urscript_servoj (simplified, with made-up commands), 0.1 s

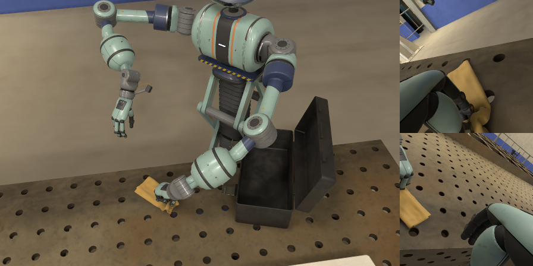R joints 108 52 -124 123 -132 51 -103, 520 -189 172, 1 0 -100, 98 21 1, 43, tips 15 18 124, 24 76 125, 6 75 126, -10 40 66. L joints 77 22 -109 55 136 -49 -81, 609 95 15, 0 -1 -100, 0 100 -1, 0, tips 14 -33 124, 25 -47 125, 8 -48 125, -10 -40 64. Torso joints 467. Camera 1162 731 1212, -54 -45 -71, -61 79 -4
right: servoj([1.8871, 0.9038, -2.1711, 2.1435, -2.3074, 0.8975, -1.7918])
right: rq_move(142)
right: set_thumb([0.015, 0.018, 0.124])
right: set_index([0.024, 0.076, 0.125])
right: set_middle([0.006, 0.075, 0.126])
right: set_ring([-0.010, 0.040, 0.066])
left: servoj([1.3491, 0.3887, -1.9049, 0.9567, 2.3698, -0.8529, -1.4069])
left: rq_move(255)
left: set_thumb([0.014, -0.033, 0.124])
left: set_index([0.025, -0.047, 0.125])
left: set_middle([0.008, -0.048, 0.125])
left: set_ring([-0.010, -0.040, 0.064])
set_torso([0.467])

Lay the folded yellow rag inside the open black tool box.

right: servoj([1.8866, 0.9018, -2.1712, 2.1396, -2.3048, 0.8956, -1.7938])
right: rq_move(141)
right: set_middle([0.006, 0.076, 0.125])
left: servoj([1.3471, 0.3893, -1.9009, 0.9606, 2.3685, -0.8558, -1.4051])
left: set_thumb([0.018, -0.065, 0.110])
left: set_index([0.018, -0.033, 0.118])
left: set_middle([0.004, -0.035, 0.116])
left: set_ring([-0.010, -0.040, 0.061])
